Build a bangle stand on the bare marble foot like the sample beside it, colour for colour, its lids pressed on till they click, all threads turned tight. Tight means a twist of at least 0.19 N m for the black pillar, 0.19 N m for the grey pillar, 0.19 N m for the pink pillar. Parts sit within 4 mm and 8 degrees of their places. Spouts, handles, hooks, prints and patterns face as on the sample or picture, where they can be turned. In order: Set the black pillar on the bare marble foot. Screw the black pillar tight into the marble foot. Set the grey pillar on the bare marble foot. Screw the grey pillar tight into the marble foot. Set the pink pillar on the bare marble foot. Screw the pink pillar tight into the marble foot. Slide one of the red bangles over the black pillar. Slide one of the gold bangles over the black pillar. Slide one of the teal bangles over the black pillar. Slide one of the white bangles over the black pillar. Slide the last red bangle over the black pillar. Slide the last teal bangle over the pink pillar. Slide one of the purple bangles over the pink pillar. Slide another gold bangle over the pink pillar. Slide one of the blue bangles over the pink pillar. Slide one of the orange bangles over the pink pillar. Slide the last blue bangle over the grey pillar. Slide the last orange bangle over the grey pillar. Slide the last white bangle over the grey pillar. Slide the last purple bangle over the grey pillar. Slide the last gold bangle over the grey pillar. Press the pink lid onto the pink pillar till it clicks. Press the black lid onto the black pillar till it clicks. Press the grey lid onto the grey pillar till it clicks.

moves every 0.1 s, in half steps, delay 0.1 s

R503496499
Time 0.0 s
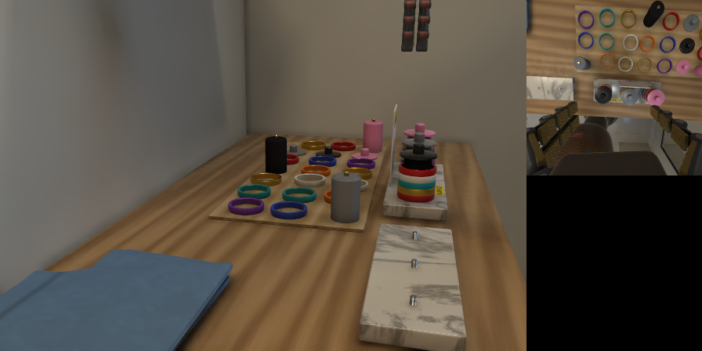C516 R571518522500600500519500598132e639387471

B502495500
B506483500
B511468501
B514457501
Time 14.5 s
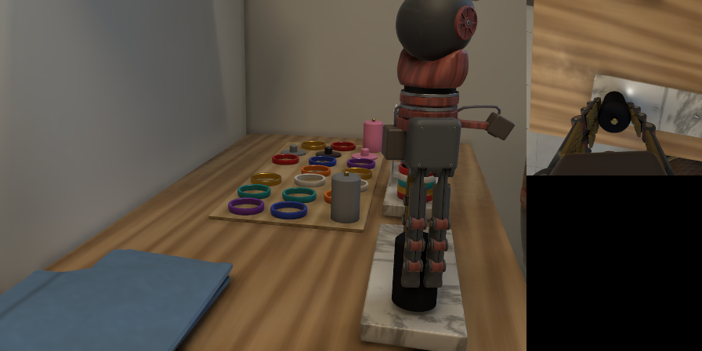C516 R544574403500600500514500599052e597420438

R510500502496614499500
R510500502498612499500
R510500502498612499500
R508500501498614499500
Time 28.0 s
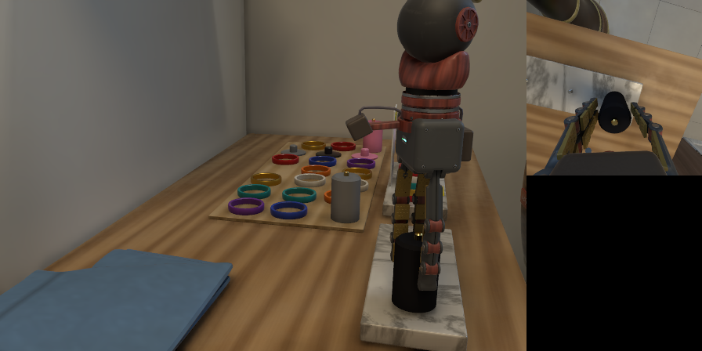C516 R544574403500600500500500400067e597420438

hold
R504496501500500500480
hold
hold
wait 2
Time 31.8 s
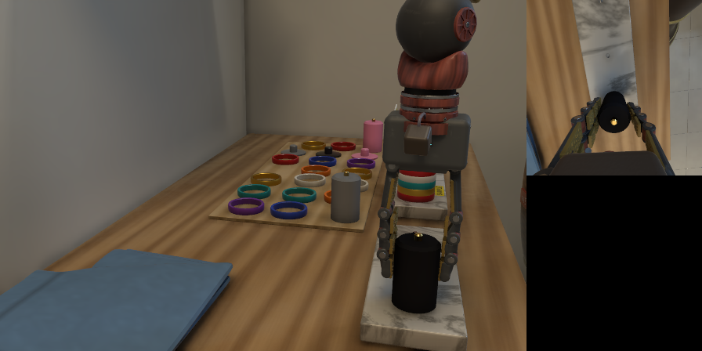C516 R544574404500600500593500462052e597420439

hold
R504498500499500502514
hold
hold
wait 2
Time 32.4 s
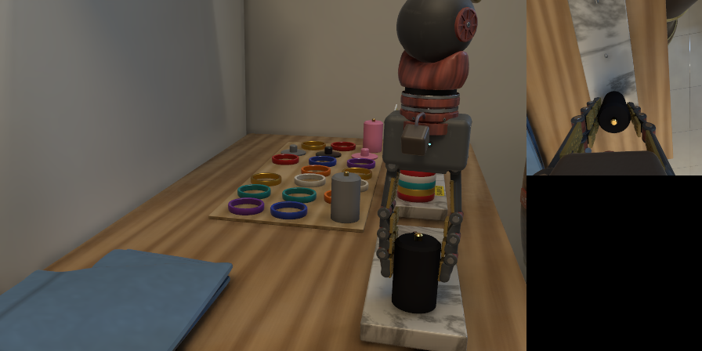C516 R544574404500600500592500461052e598420439

hold
hold
hold
R501496503500494500500
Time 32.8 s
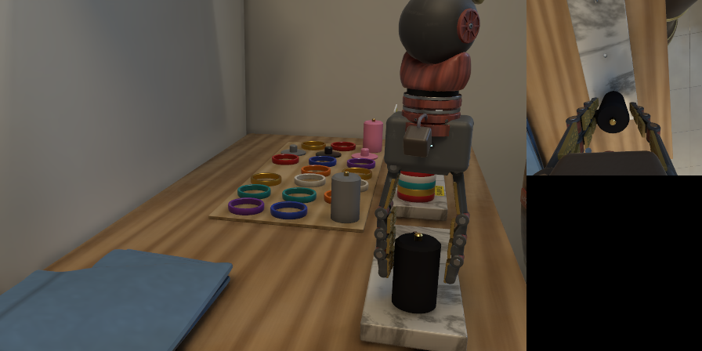C516 R545575403499600500592501461066e598420438

R501496503500470500500
R502496501500440500500
R502496501500414500500
R502496501500398500500
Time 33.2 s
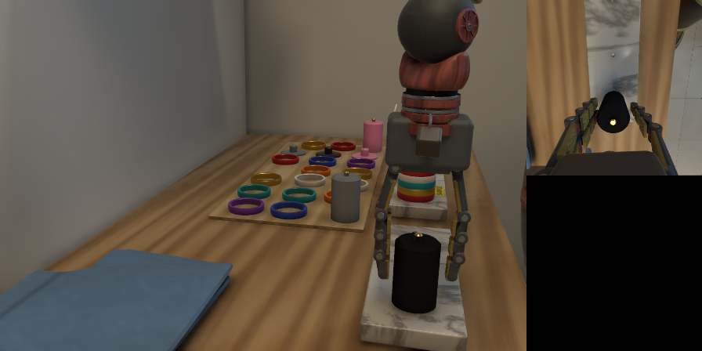C516 R544575403500600500598500482066e598420439

R502496501500390500500
R503496503500388500500
R503496503500388500500
R503496503500388500500
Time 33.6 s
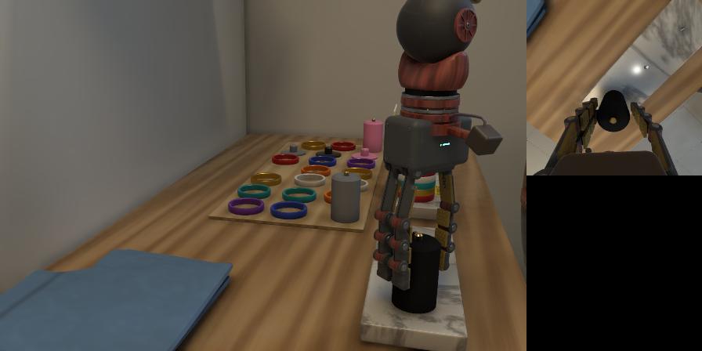C516 R544574403500600500582500558066e597420439

R502496501500388500500
R502496501500388500500
R502496501500388500500
R501496503499388502500
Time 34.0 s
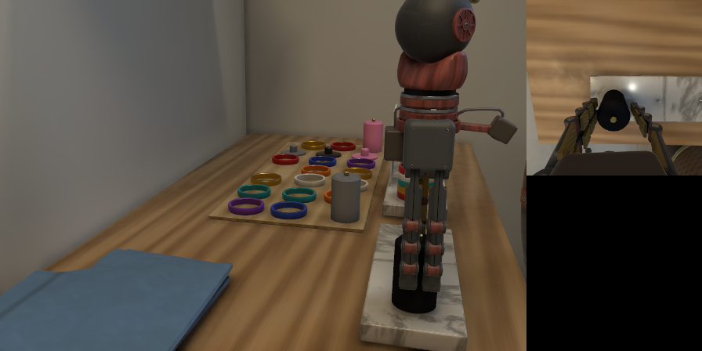C516 R545574403501600500512500599066e597421439

R501496503499388502500
R502496501500388500500
R502496501502388501500
R502496501500388500500
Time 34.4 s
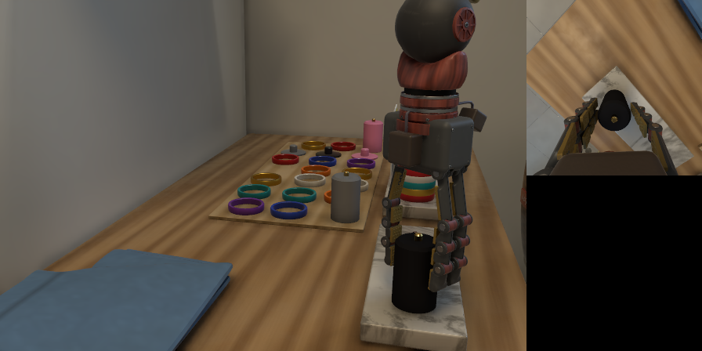C516 R545574403501600500435501576066e597421439

R504496501500388500500
R502496501499390502500
R502496501499390502500
R502496501500388500500
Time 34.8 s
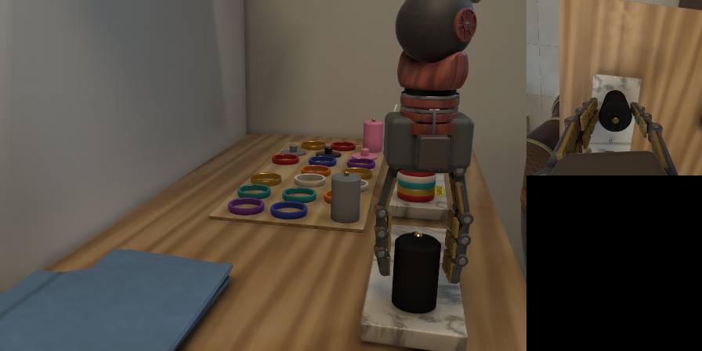C516 R544574403500600501400500503066e597421438

R503496503500388500500
R501496503500388500500
R502496501499388502500
R502496501499392502500
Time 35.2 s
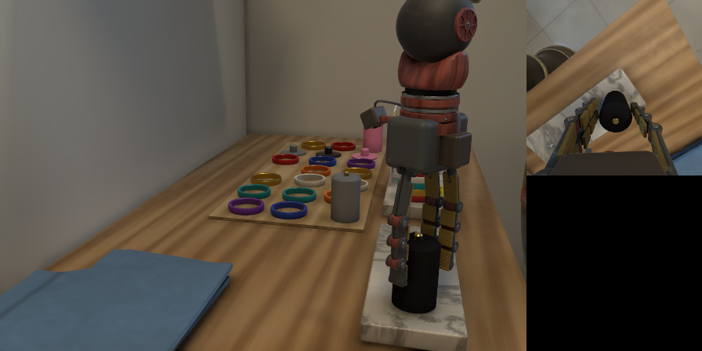C516 R544574403500600501431501428066e597421439

R504496501500404500500
R504496501500424500500
R502496501500456500500
hold
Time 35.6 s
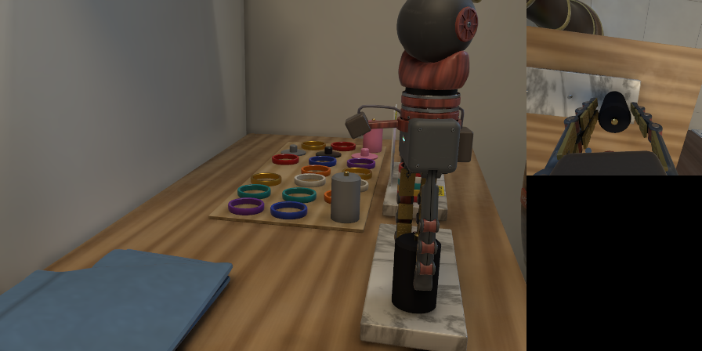C516 R544574403500600500494500400066e598420439

hold
hold
R503496503499500502480
Re487500489
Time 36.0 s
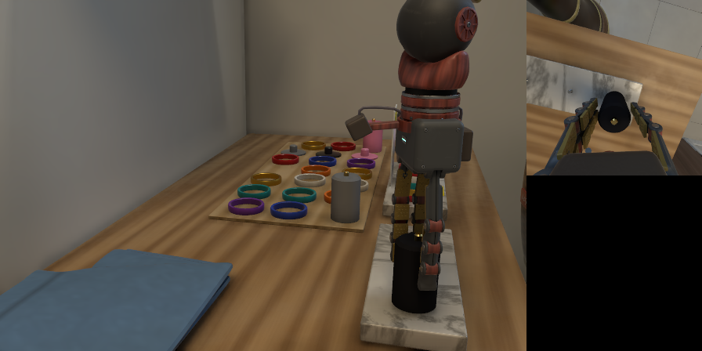C516 R544574403500600500501500400066e598420438

hold
hold
R502498501
hold
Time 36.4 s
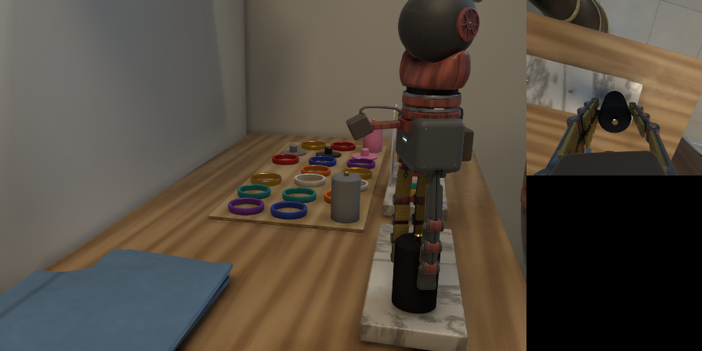C516 R544574403499600500501500400058e597420438

hold
hold
hold
R503496503500500500492
R503496503500516500500
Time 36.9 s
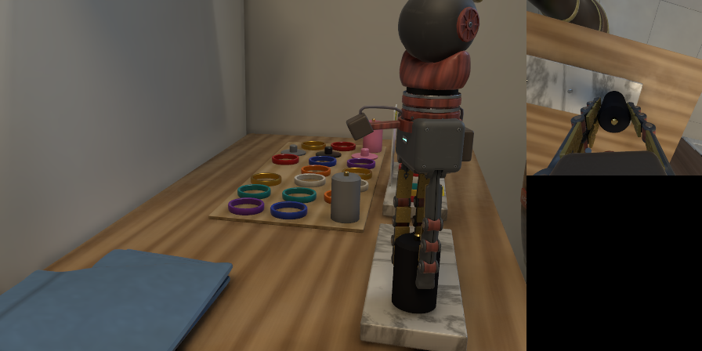C516 R544574403499600500501500400052e597420438

R503496503500546500500
R503496503500574500500
R503496503500596500500
R503496503500610500500
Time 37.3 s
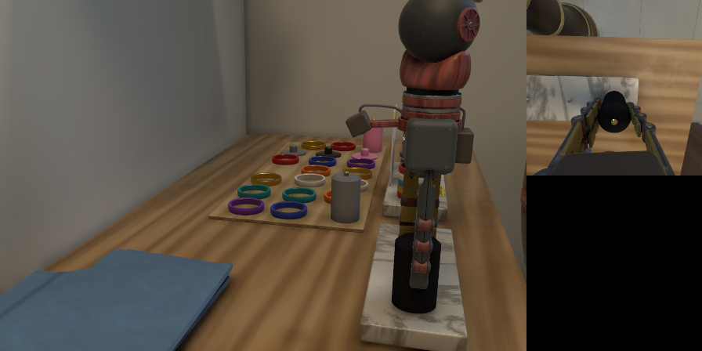C516 R544574403499600500471500404052e597420438

R503496503498614499500
R505496504498612499500
R505496504500612500500
R505496504500614500500
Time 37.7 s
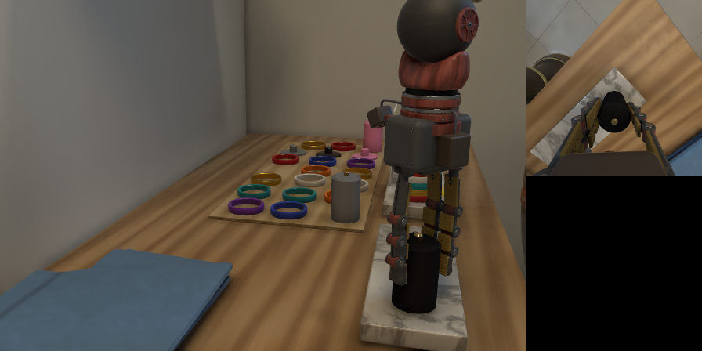C516 R544574403500600500411500455052e597420438

R505496504500614500500
R507498505500614500500
R507498505498614499500
R507498505498612499500
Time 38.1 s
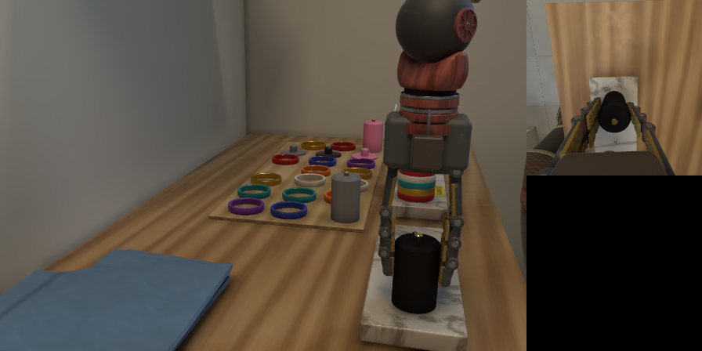C516 R544574403500600501407500536052e597420438

R507498505501612498500
R507498505499614497500
R507498503499614497500
R507496503499614497500
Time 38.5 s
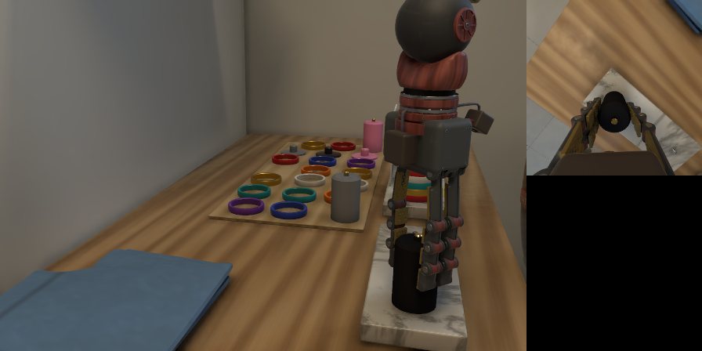C516 R544574403499600500474500597052e597420438

R507496503499614497500
R507498503498612499500
R508498501498612499500
R508498501498614499500
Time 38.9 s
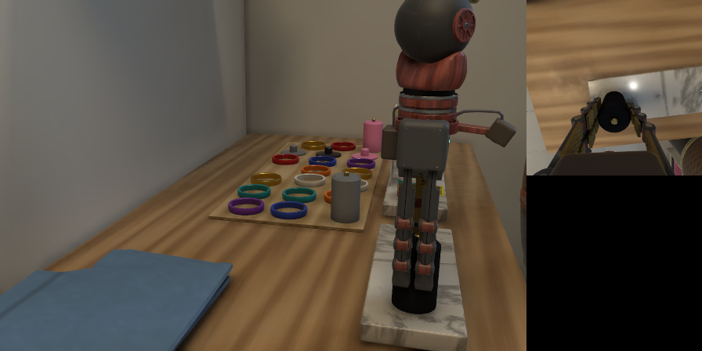C516 R544574403500600501545499589052e597420438

R508498501496614499500
R508498501497612501500
R506498500497614501500
R506496500497606501500
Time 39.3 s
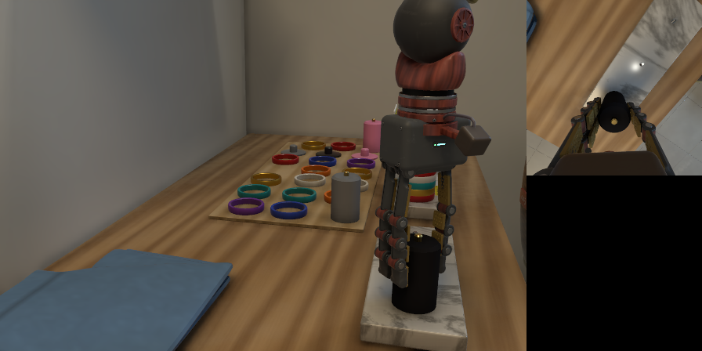C516 R544574404500600500599500517052e597420438

R506496500497590501500
R504496500500562500500
R504496500500528500500
hold
